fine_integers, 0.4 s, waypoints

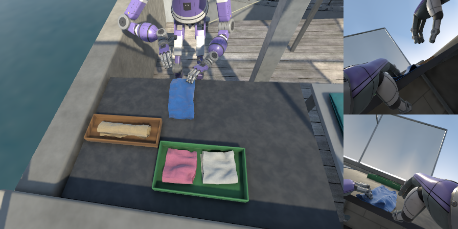R 483 -68 862, 64 31 -71, 74 0 67, 41, tips 15 19 124, 21 75 125, 4 75 125, -13 76 122. L 535 59 779, 71 -41 -58, -50 29 -82, 69, tips 15 -5 125, 21 -89 126, 4 -89 126, -13 -90 122. Base. Camera 1305 132 1647, -51 -16 -85, -13 99 -11
48304,-6764,86213,17624,19909,10138,4133,1457,1864,12431,2094,7493,12526,391,7501,12511,-1250,7573,12188,53505,5940,77940,-12214,21160,-10972,6899,1488,-484,12466,2133,-8879,12568,391,-8887,12551,-1289,-8952,12174,0,0,0

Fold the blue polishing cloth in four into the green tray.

48308,-6763,86212,17623,19908,10143,4103,1477,1923,12432,2087,7419,12521,398,7426,12504,-1247,7584,12188,53576,5909,77596,-12222,21164,-10962,6916,1490,-454,12464,2129,-8899,12567,395,-8907,12553,-1283,-8925,12173,2,1,0
